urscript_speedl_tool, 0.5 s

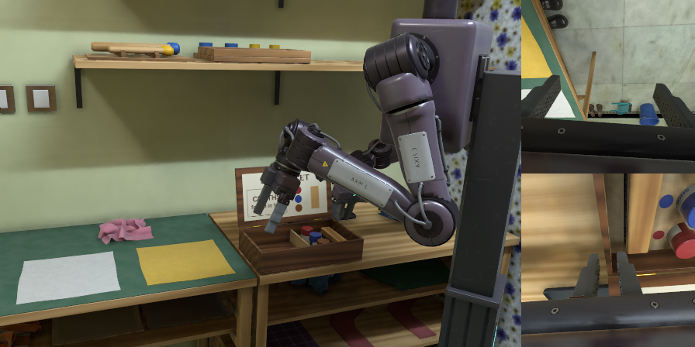R 289 561 1522, -12 94 32, -93 0 -37, 20. L 24 408 1078, -37 92 -9, 22 0 -97, 110. Base. Camera 662, 1 27 96, 100 -4 0

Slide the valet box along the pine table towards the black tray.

speedl(in_tool([0.021, -0.002, 0.066, 0.00, -0.01, 0.00]), a=5) # right
rq_move(208) # right
speedl(in_tool([0.000, -0.001, 0.000, 0.00, 0.00, 0.00]), a=5) # left
rq_move(0) # left
set_base([0.000, 0.000, 0.000])
